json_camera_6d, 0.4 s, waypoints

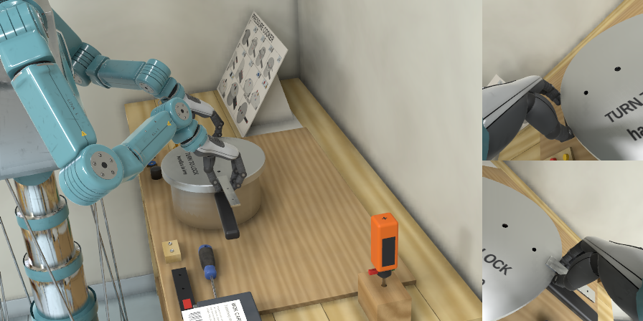R -38 56 1724, 6 89 46, 98 -15 16, 14, tips 14 33 125, 18 62 126, 4 62 125. L -101 -52 1946, 5 86 51, -93 22 -28, 60, tips 6 -11 124, 15 -88 125, 4 -83 125. Base. Camera 994, -7 -88 -46
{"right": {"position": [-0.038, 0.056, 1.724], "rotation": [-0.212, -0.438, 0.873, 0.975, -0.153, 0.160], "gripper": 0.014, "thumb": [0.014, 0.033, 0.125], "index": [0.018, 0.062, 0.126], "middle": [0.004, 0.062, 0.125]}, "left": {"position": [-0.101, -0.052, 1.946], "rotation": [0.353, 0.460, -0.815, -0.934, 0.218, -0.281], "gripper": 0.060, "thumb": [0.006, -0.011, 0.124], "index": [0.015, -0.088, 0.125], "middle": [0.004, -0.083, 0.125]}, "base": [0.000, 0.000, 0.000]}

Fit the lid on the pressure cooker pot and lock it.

{"right": {"position": [-0.048, 0.051, 1.734], "rotation": [-0.214, -0.460, 0.862, 0.975, -0.155, 0.159], "gripper": 0.011, "thumb": [0.016, 0.034, 0.124], "index": [0.021, 0.059, 0.125], "middle": [0.004, 0.060, 0.125]}, "left": {"position": [-0.097, -0.049, 1.931], "rotation": [0.292, 0.446, -0.846, -0.954, 0.191, -0.229], "gripper": 0.045, "thumb": [0.015, -0.017, 0.124], "index": [0.020, -0.079, 0.125], "middle": [0.005, -0.082, 0.125]}, "base": [0.000, 0.000, 0.000]}
